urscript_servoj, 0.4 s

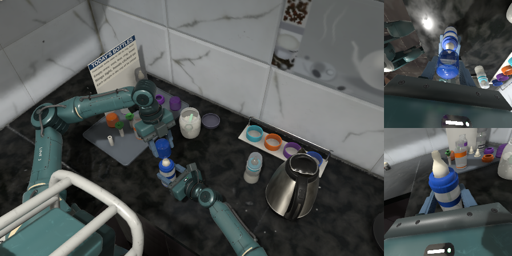R joints 67 7 -89 80 126 -19 119, 435 232 69, -1 97 -26, 100 1 0, 52. L joints 102 58 -82 102 112 -96 -50, 434 233 204, -4 -26 -96, 99 -14 0, 48. Torso joints 356. Base. Camera 88 -248 998, 45 45 -77, 69 -72 -2
servoj([1.1708, 0.1297, -1.5538, 1.4048, 2.1956, -0.3261, 2.0771]) # right
rq_move(134) # right
servoj([1.7737, 1.0122, -1.4386, 1.7840, 1.9551, -1.6732, -0.8704]) # left
rq_move(144) # left
set_torso([0.356])
set_base([0.000, 0.000, 0.0000])

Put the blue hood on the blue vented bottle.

servoj([1.1719, 0.1302, -1.5542, 1.4057, 2.1957, -0.3257, 2.0780]) # right
rq_move(149) # right
servoj([1.7072, 1.0356, -1.5033, 1.8419, 1.8880, -1.5524, -0.8457]) # left
rq_move(147) # left
set_base([0.000, 0.000, 0.0001])
